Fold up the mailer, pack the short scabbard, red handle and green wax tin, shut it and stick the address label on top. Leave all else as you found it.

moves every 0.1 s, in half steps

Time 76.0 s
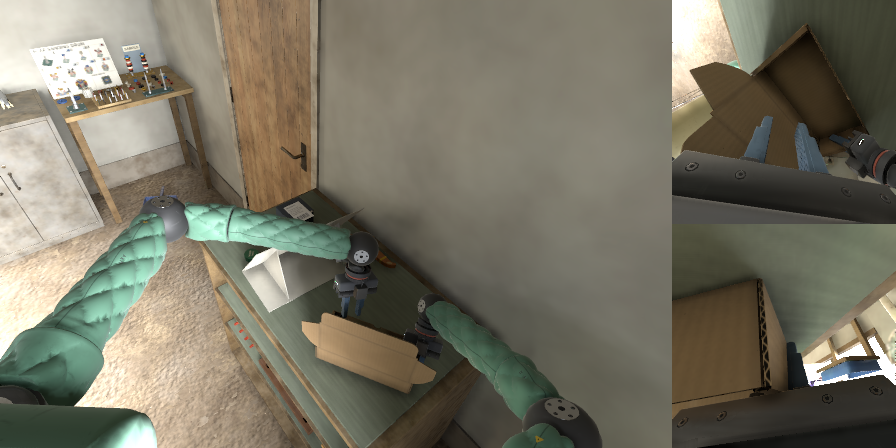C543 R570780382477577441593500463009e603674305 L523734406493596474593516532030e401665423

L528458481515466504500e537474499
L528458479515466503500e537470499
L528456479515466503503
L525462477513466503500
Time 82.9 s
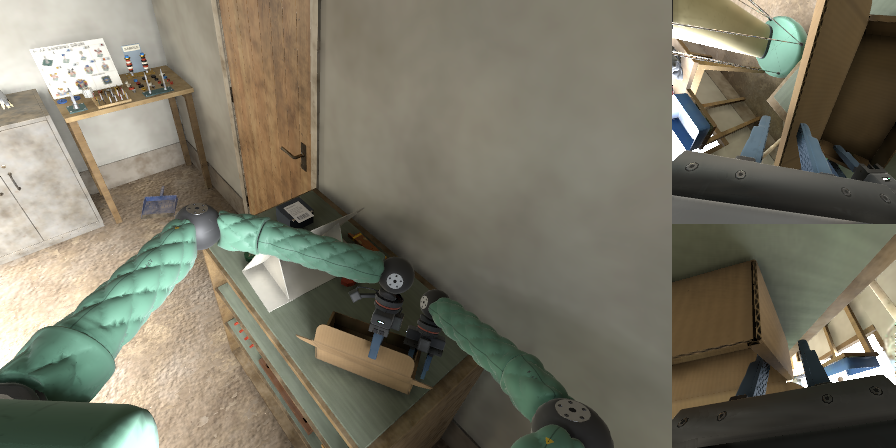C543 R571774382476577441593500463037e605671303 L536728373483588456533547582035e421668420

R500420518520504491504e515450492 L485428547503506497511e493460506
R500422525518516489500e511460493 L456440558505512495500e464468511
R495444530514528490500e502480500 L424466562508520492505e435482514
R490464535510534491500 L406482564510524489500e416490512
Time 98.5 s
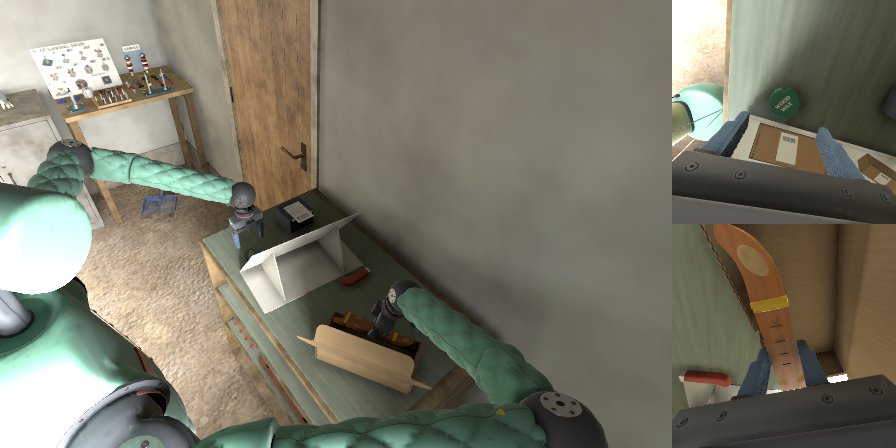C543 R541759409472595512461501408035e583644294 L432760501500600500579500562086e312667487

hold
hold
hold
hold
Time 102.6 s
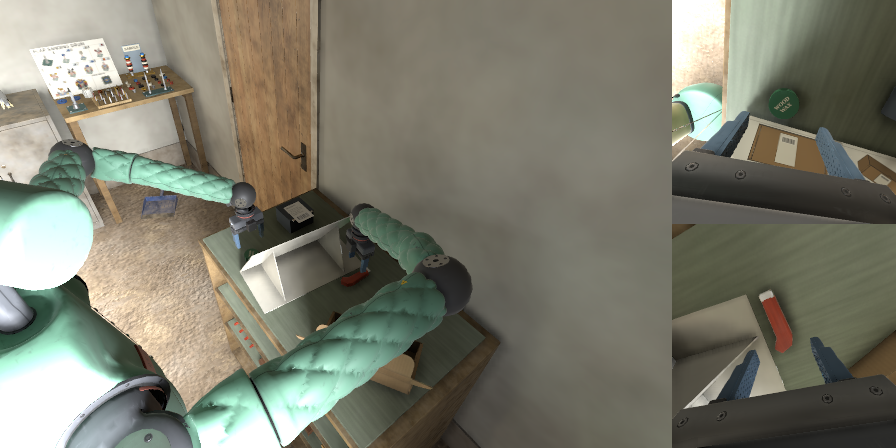C543 R531759475499600499550500413067e557647362 L432761501500600500579500562086e312667487

R500518508
hold
R501498496
hold
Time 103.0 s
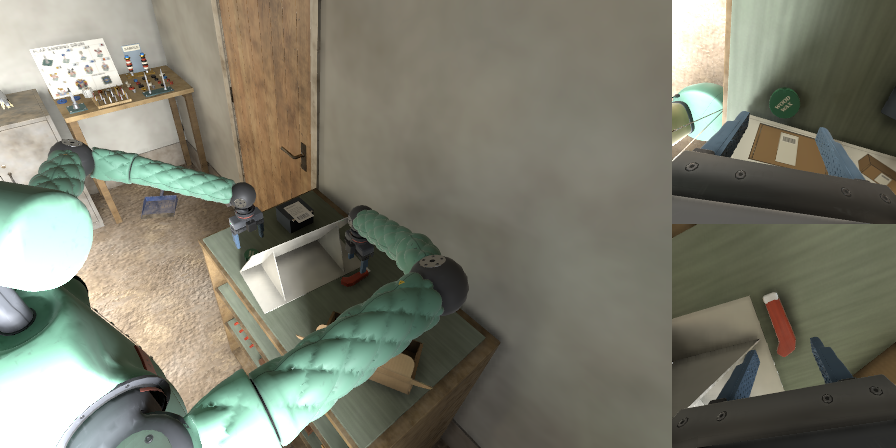C543 R531761476500600500551500414067e556649363 L432761501500600500579500562086e312667487

hold
hold
hold
R501498498
hold
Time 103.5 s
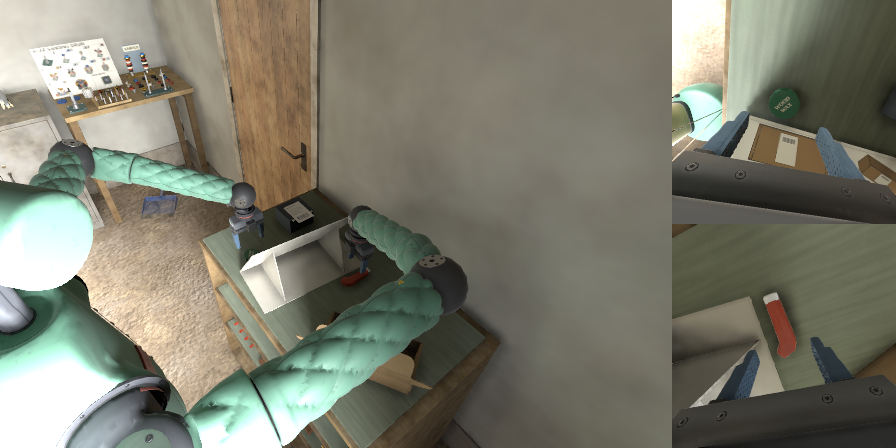C543 R531761476500600500551500414067e556649363 L432761501500600500579500562086e312667487

R499498496
hold
hold
R500510498500498500493
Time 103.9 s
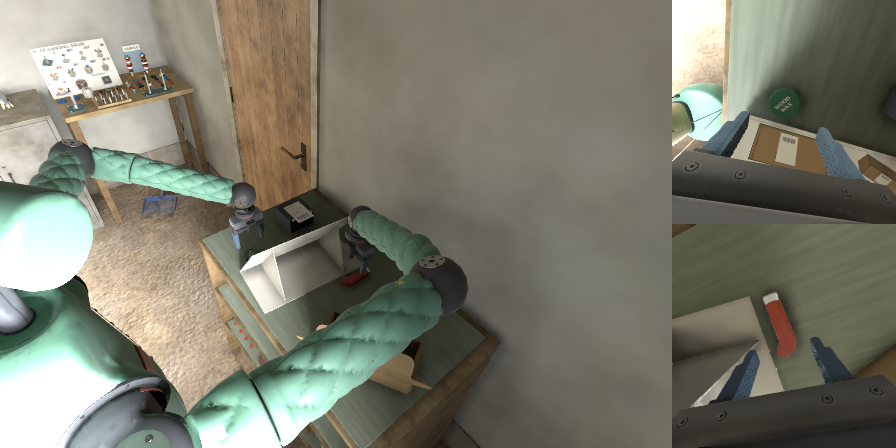C543 R531761476500600500551500414067e556649363 L432761501500600500579500562086e312667487

R499528496e484534518
R499550496e479546524
R497562497500500500493e476556527
R497566497e475562525
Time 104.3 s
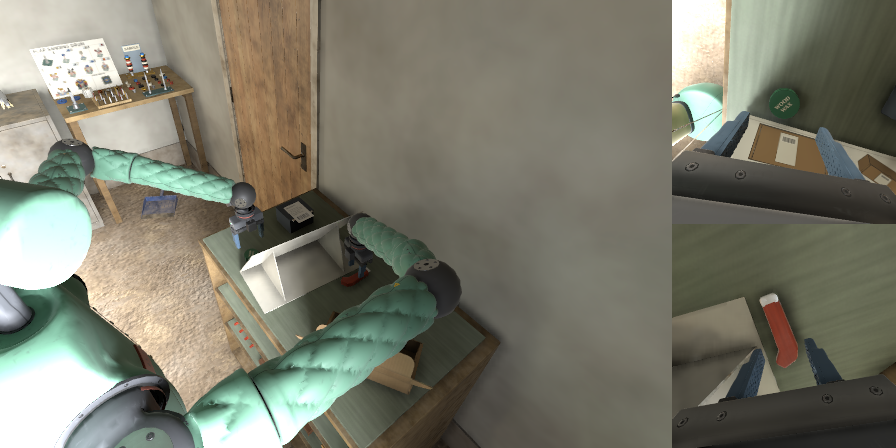C543 R531771476500600500552500415053e554655365 L432761501500600500579500562086e312667487

R499560496500498500495e476556520
R499544496
R499530496502500500500
R499514496
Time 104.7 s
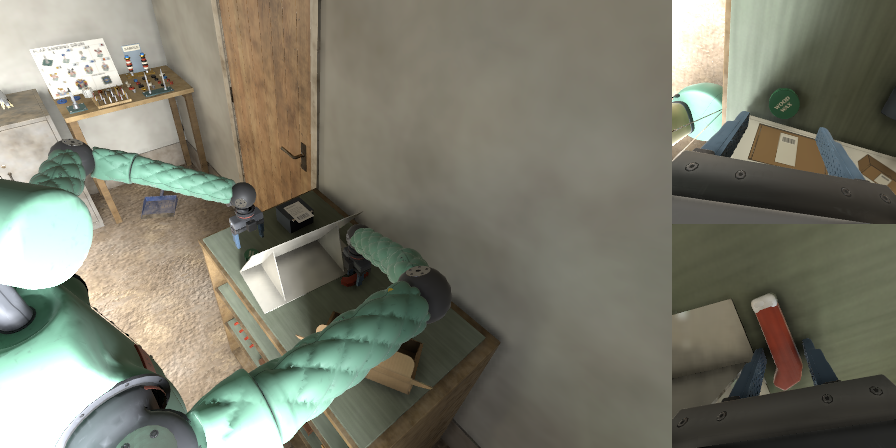C543 R530782476500600500553500415048e552662367 L432761501500600500579500562086e312667487

hold
hold
R500496498500500500493
hold
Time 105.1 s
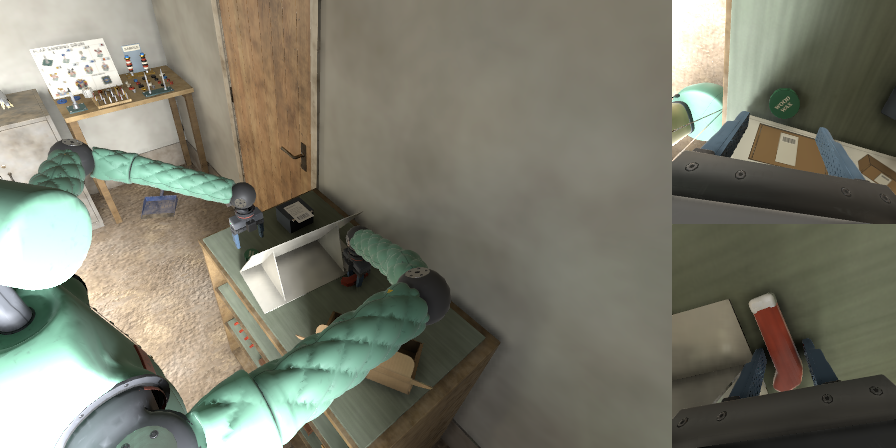C543 R530783476500600500552500415047e552663367 L432761501500600500579500562086e312667487

hold
R501496496500500500493
hold
hold
hold
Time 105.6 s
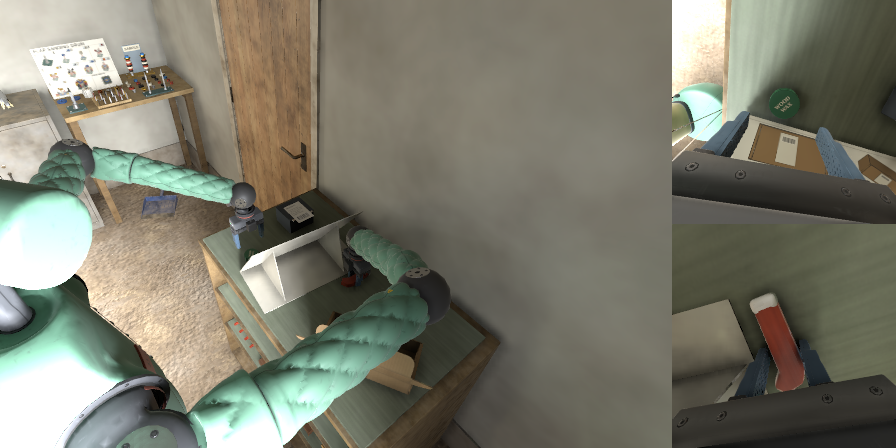C543 R530783476500600500552500415039e552663367 L432761501500600500579500562086e312667487

R500496498500500500493
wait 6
R499496496
hold
hold
hold
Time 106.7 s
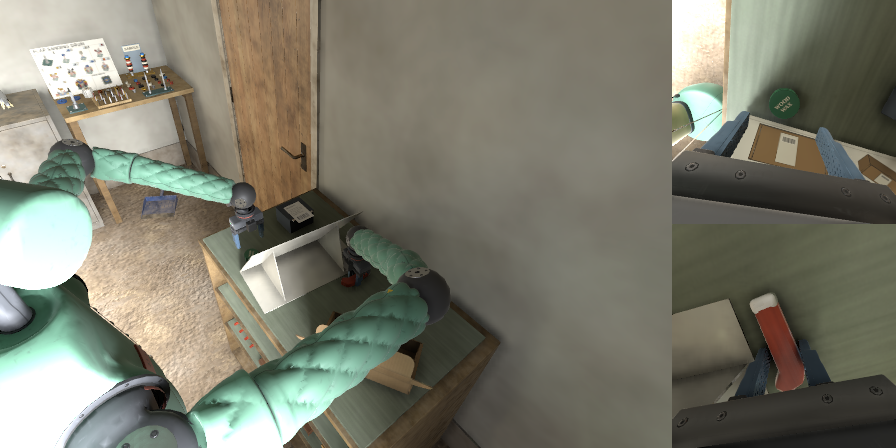C543 R530783476500600500552500415038e552663367 L432761501500600500579500562086e312667487

R501478496
R501458496
R501434494e500472502
R499420488500504500500e504460499
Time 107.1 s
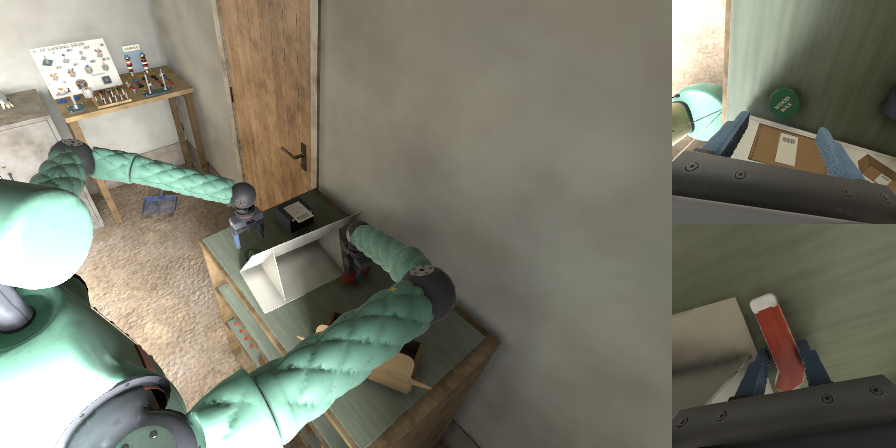C543 R530776475500600500552500415038e554657366 L432761501500600500579500562086e312667487

R505408478500510498500e512458489
R508406465498516499500e518454479
R510408450496522501500e519448475
R513414437496526499500
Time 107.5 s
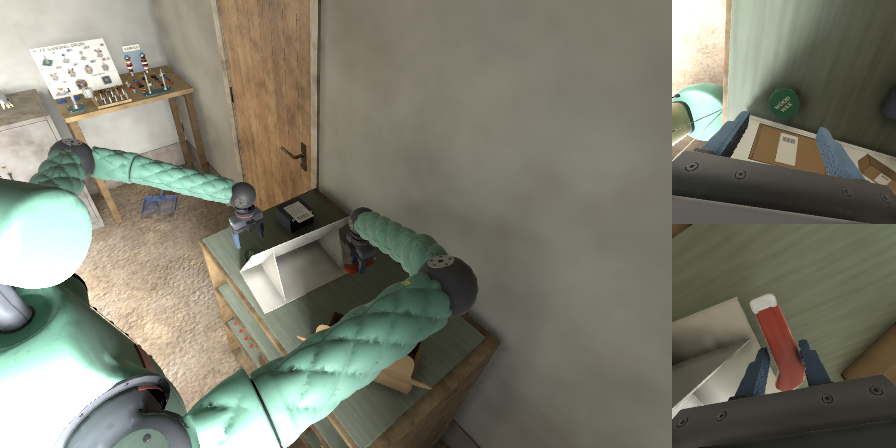C543 R531759470501600499545499410038e559643358 L432761501500600500579500562086e312667487

R516432422496528499500
R519444409494530499500
R522464398494530501500e531474441
R523478393496528501500e530476437
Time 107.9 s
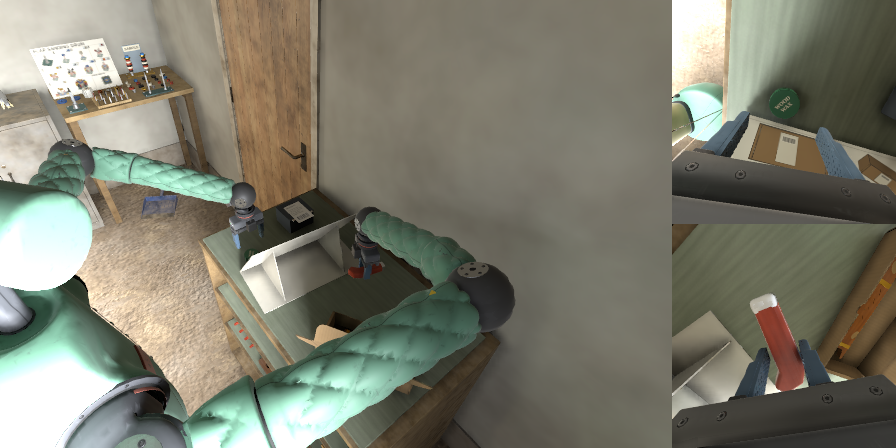C543 R535745454501600496525496403038e568632343 L432761501500600500579500562086e312667487

R523488391496528501500
R521494390494526499500
R522500390494526499500e524496437
R523500391494526501500e523498433
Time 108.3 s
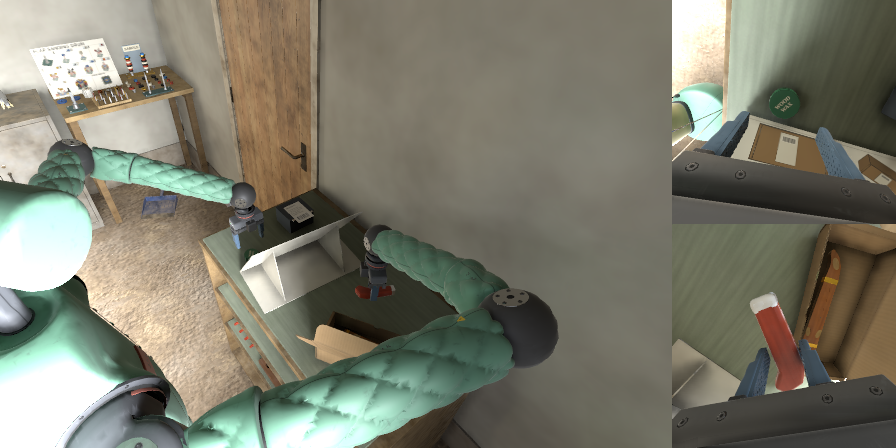C543 R541743428500600493503493400038e575627325 L432761501500600500579500562086e312667487

R521504392494528501500e528522419
R522510390496528501500e529540408
R523520393496528499500e524540414
R522530396494528499500e517538428
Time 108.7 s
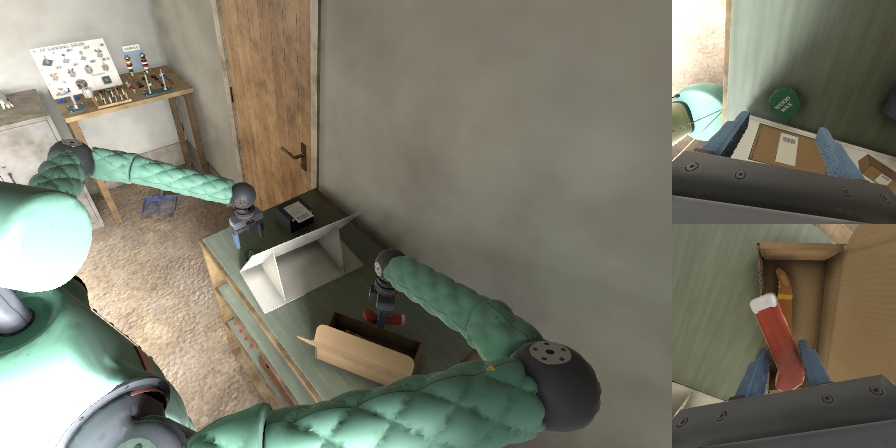C543 R545745409498600490485490402038e581631304 L432761501500600500579500562086e312667487

R516548412494526501500e515562437
R513560427496524501500e511570446
R510556446498520500500e506546472
R506536466498512500500e502526491
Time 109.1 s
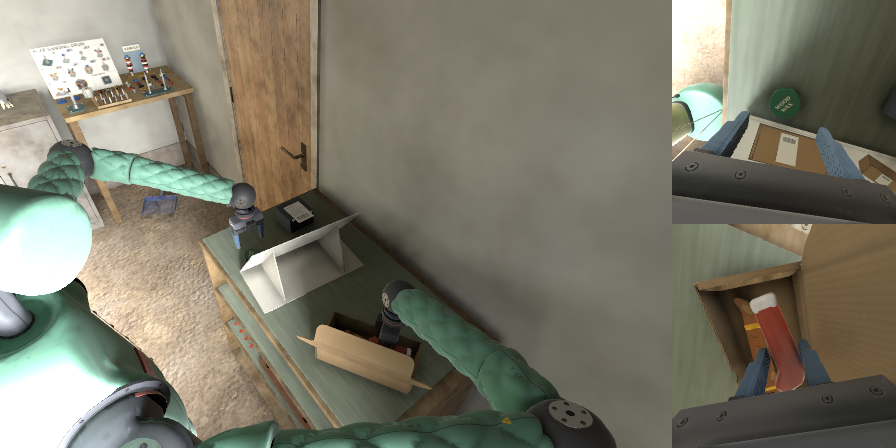C543 R549757390495599488465487407038e583642290 L432761501500600500579500562086e312667487

R502514483498506500500e501510504
hold
hold
hold
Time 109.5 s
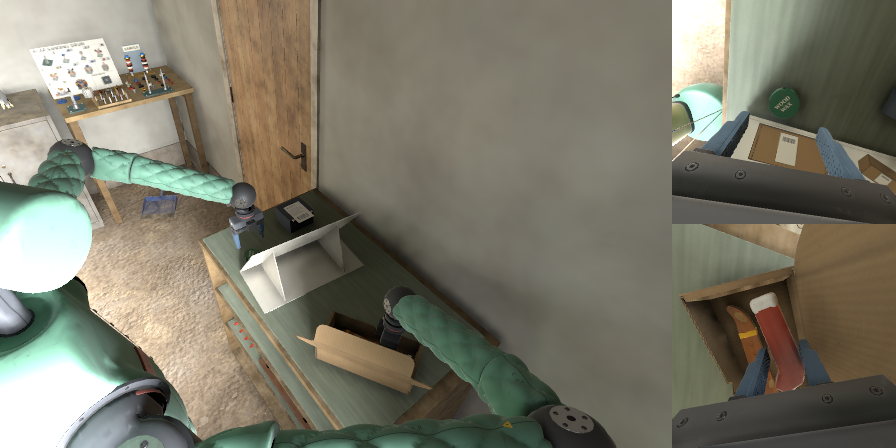C543 R549760388495599487463486408038e583642289 L432761501500600500579500562086e312667487

hold
R501498496
R501500496
hold
hold
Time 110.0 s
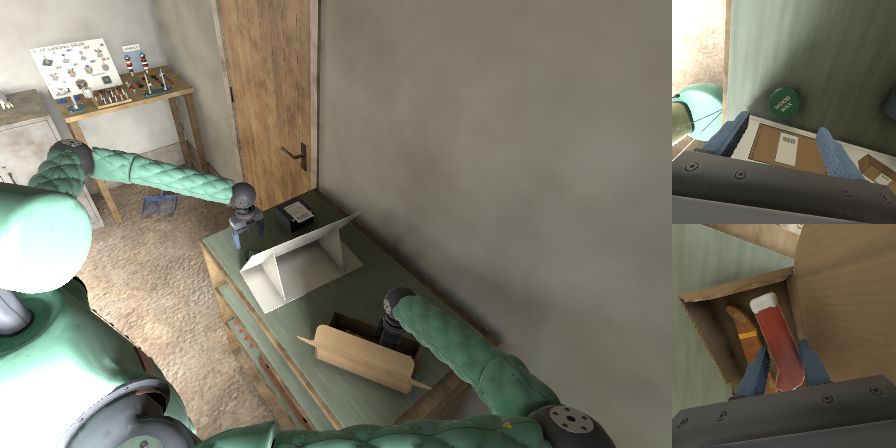C543 R549760388495599487463486408038e584643289 L432761501500600500579500562086e312667487

hold
R500514498502500500490
R498532499
R497556497500500500500
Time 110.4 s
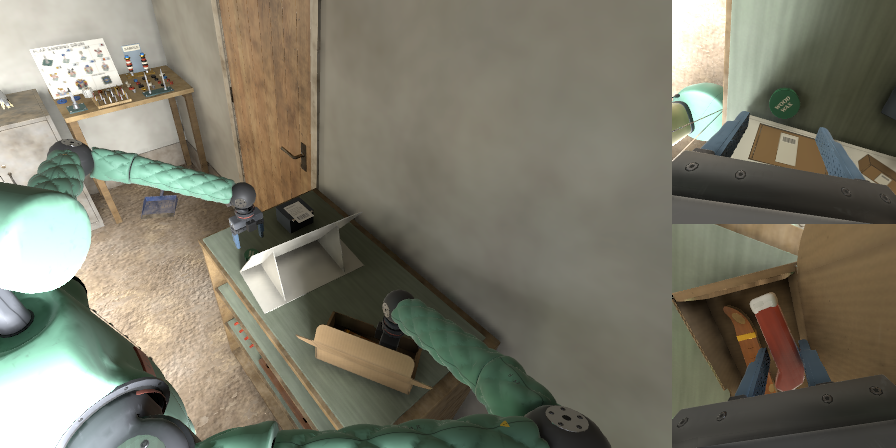C543 R549763388495599487463486408038e584645290 L432761501500600500579500562086e312667487

R497570497e497544538
R498570499e497538538
R498556499
R498542499
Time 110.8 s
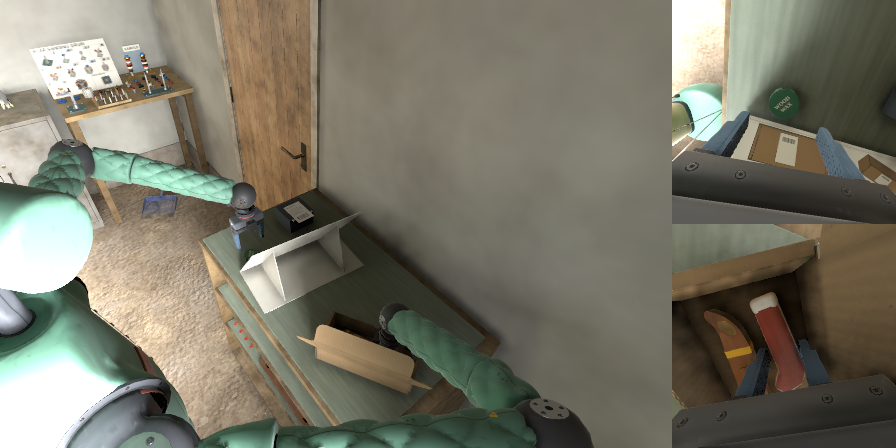C543 R548779389495599487463486408038e583652295 L432761501500600500579500562086e312667487

R499530496500498500510
R499512496
R499504496
hold
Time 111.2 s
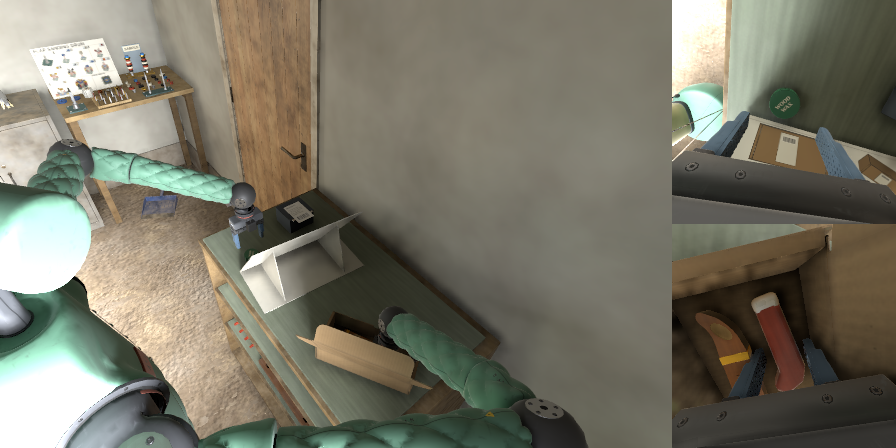C543 R548782389495599487464486408048e583654296 L432761501500600500579500562086e312667487

hold
R499502496500500500500
hold
hold
R499482496 L499510496500500500495
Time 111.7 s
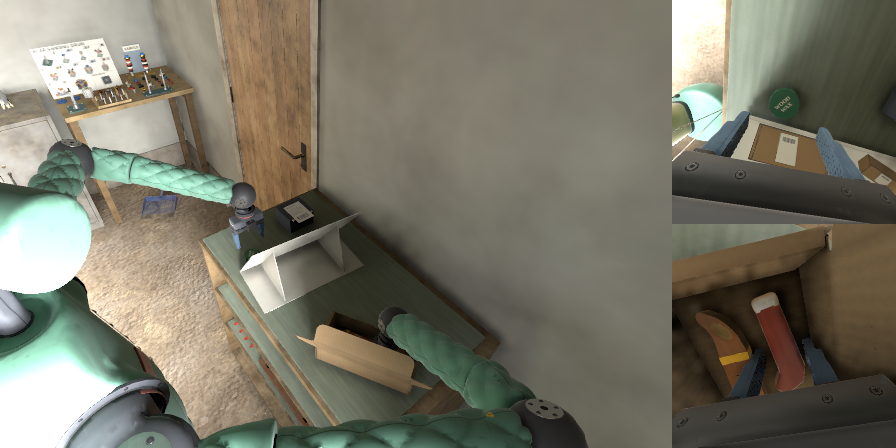C543 R548782389495599487463486408048e583654296 L432761501500600500579500562086e312667487

R499460496 L500528498
R502432500e501470496 L500548498500500500493
R503414503500500500494e501460494 L499562496500500500493
R512412524504500499500e500462500 L499566496500500500492
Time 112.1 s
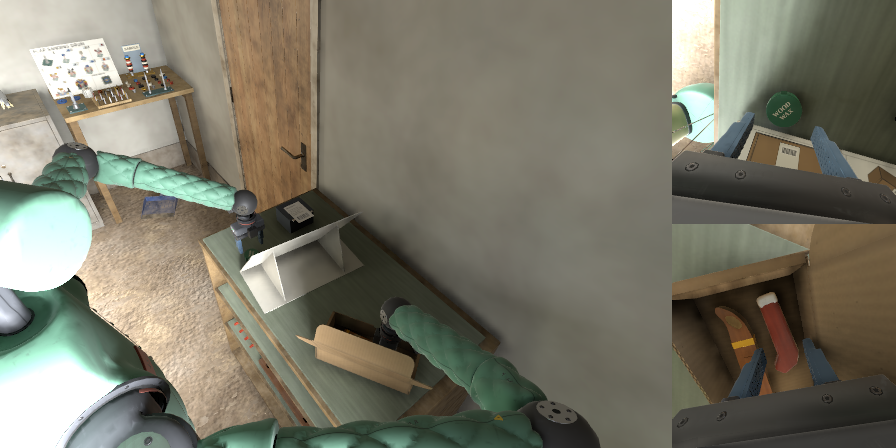C543 R549769389495599488464487408048e583648293 L432771501500600500579500562074e314670487

R525424543508498498493e498470517 L498562499502500500496
R539440569509498496493e496484536 L498548499
R548456589513498495500e494492553 L502530500500500498493
R549476591513496495493e492502562 L499520496
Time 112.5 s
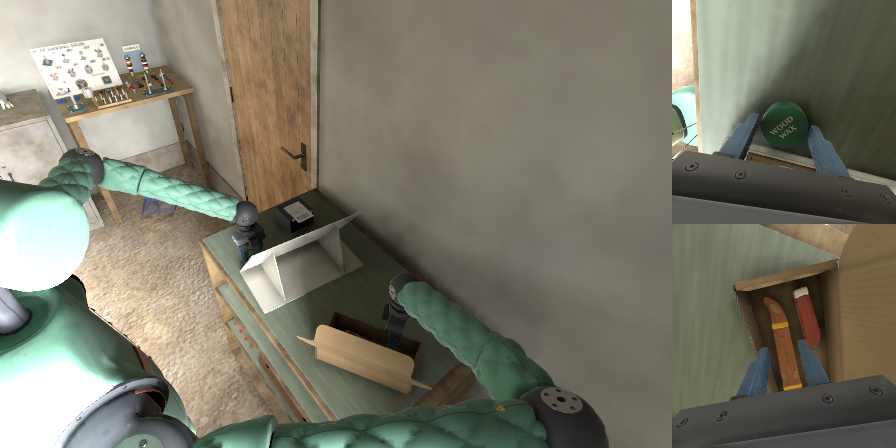C543 R556757403498600494464494407036e583642297 L432782501500600500579500562063e317675487

R552468596515496494500e492504560 L500502498502500500493
R552468594515496494493e490508562 L500494498502500500500
R551470591515496494500e489508558 L499496496500500500493
R551468592515496494493e487506565
